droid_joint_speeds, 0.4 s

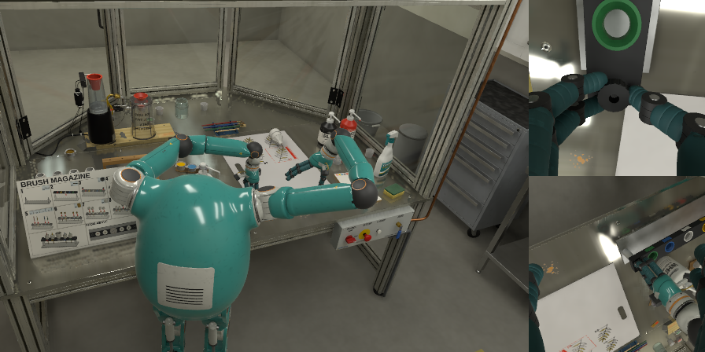R joints 74 131 -58 121 143 -83 -90, 243 -380 343, 4 41 -91, -20 90 39, 126, tips 0 -75 146, 12 74 147, -12 74 147. L joints 100 3 -78 65 -89 84 110, 396 -174 125, 0 0 -100, 88 47 -1, 16, tips 0 17 144, 12 -16 146, -12 -17 146. Torso joints 487. Base. Camera -1133 -165 1334, 81 -3 -58, 4 -99 11

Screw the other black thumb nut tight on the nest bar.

[0.00, 0.00, 0.00, 0.00, 0.00, 0.00, 0.00, 0.00, 0.000, 0.000, 0.000, 0.000, 0.000, 0.000, 0.000, 0.000, 0.000, 0.00, -0.01, 0.01, -0.02, 0.01, -0.01, -2.08, 1.00, 0.000, -0.004, -0.002, 0.000, 0.001, 0.000, 0.000, 0.003, -0.001, 0.000, 0.000, 0.000, 0.000]
